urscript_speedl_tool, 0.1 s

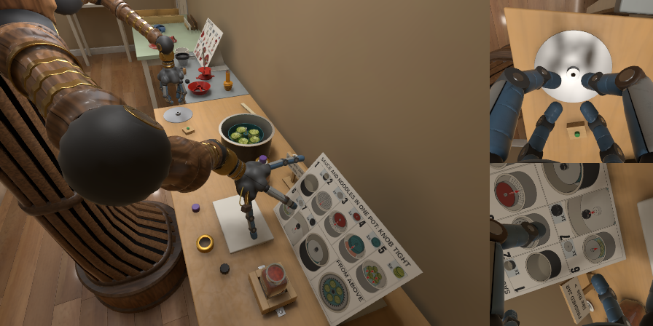R 139 637 507, 76 64 -3, -39 50 77, 99, tips 0 -59 179, 146 0 157, 0 59 179, -146 0 157. L -366 700 1245, 0 100 0, 35 0 94, 46, tips 0 32 179, 33 0 179, 0 -33 178, -33 0 179. Base. Camera 804, 2 69 73, 100 -3 0

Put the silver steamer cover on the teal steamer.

speedl(in_tool([0.000, 0.000, 0.000, 0.00, 0.00, 0.00]), a=5) # right
rq_move(125) # right
set_thumb([0.000, 0.000, 0.000]) # right
set_index([0.000, 0.000, 0.000]) # right
set_middle([0.000, 0.000, 0.000]) # right
set_ring([0.000, 0.000, 0.000]) # right
speedl(in_tool([-0.010, -0.001, 0.083, 0.00, 0.00, 0.00]), a=5) # left
rq_move(196) # left
set_thumb([0.000, 0.000, 0.000]) # left
set_index([0.000, 0.000, 0.000]) # left
set_middle([0.000, 0.000, 0.000]) # left
set_ring([0.000, 0.000, 0.000]) # left
set_base([0.000, 0.000, 0.00])
